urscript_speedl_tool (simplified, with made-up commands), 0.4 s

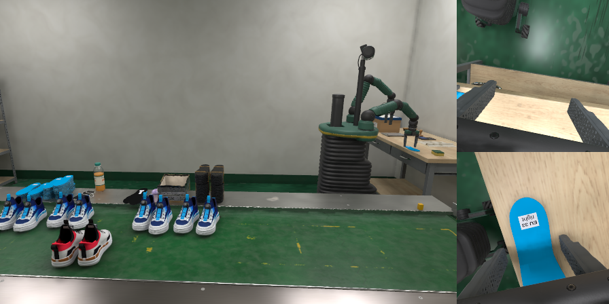R 1683 637 2721, 0 100 0, 100 0 -9, 80. L 1573 456 2948, 0 100 0, 12 0 99, 110. Base. Camera 1560, 0 25 97, 100 0 0

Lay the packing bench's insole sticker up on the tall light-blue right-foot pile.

right: speedl(in_tool([-0.002, 0.006, 0.009, 0.00, 0.00, 0.00]), a=5)
right: rq_move(97)
left: speedl(in_tool([0.000, 0.000, 0.000, 0.00, 0.00, 0.00]), a=5)
left: rq_move(0)
set_base([0.000, 0.000, 0.000])
